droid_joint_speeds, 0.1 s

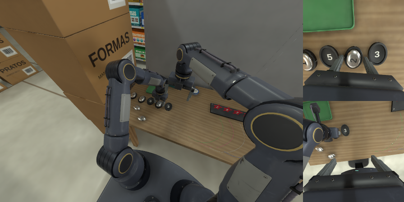R joints -45 40 -4 66 -12 88 44, 441 68 1105, 0 0 -100, 0 -100 0, 110. L joints -1 44 3 86 -27 54 15, 535 195 863, 0 0 -100, -9 -100 0, 62. Torso joints 492. Camera 43 34 1501, 58 27 -77, 42 -91 0

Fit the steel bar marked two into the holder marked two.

[0.00, 0.00, 0.00, 0.00, 0.00, 0.00, 0.00, 0.00, -0.04, -0.20, 0.04, -0.03, 0.06, 0.24, -0.05, 0.43, -0.001]
